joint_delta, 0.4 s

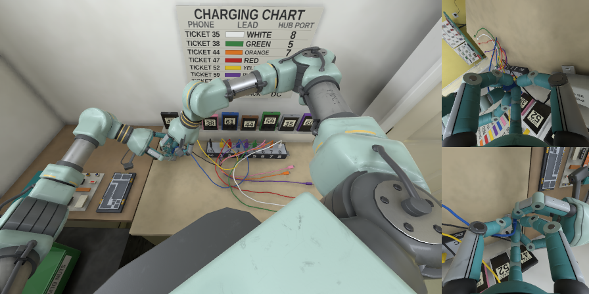R joints 91 46 -100 120 91 -65 72, 492 -111 139, 29 38 -88, 84 34 43, 18, tips 0 -17 146, 16 9 146, -14 8 147. L joints 63 4 -56 57 136 -109 -45, 498 -102 107, -44 -65 -62, 35 51 -78, 9, tips 0 11 131, 12 -6 132, -12 -6 132. Torso joints 487. Base. Head -33 50. Camera 92 -44 598, 54 -35 -77, -54 -84 0

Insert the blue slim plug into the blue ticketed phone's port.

R500500500500500500500486t500508500i495497500m508496499 L500500500500500500500491t500500500i495500497m506501497 B500500500 E500500
